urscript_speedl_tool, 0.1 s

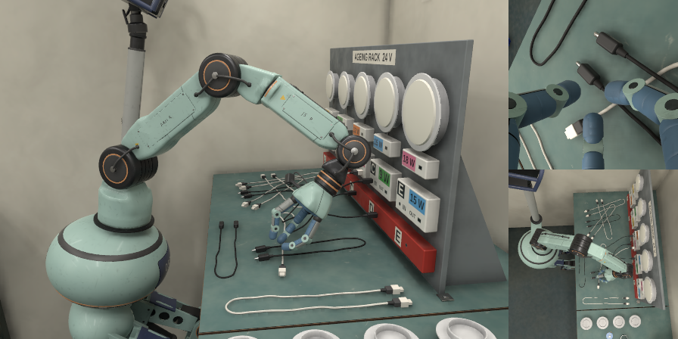R 46 405 800, -65 74 -14, 73 67 15, 24, tips 0 -20 147, 17 10 147, -17 10 146. Base. Camera 1252, -1 29 96, 100 4 0

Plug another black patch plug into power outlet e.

speedl(in_tool([-0.003, -0.022, 0.064, 0.00, -0.03, -0.03]), a=5)
rq_move(212)
set_thumb([0.000, 0.000, 0.000])
set_index([0.000, 0.000, 0.000])
set_middle([0.000, 0.000, 0.000])
set_base([0.000, 0.000, 0.00])
